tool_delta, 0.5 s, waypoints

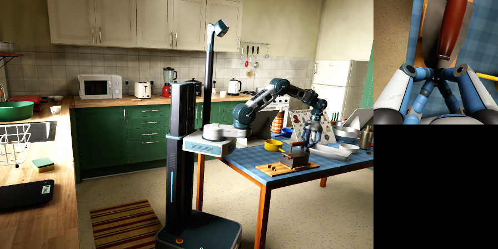R 787 498 1560, -13 99 -5, 14 7 99, 13, tips 0 -16 156, 15 0 157, 0 16 157, -15 0 157. Base. Camera 633, 1 24 97, 100 -3 0

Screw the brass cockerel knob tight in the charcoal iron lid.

R500499501501500608487t500508496i486500492m500486492r513500493 B500500500
